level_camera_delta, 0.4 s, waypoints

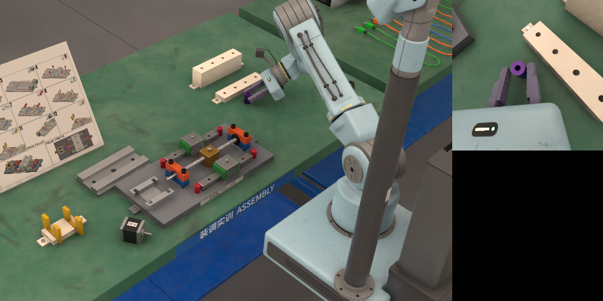R 122 1190 1734, -84 50 -22, -25 0 97, 29. Base. Camera 1217, 3 63 77, 100 -4 0

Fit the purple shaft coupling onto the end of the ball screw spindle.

R501504499500500500500 B500500500
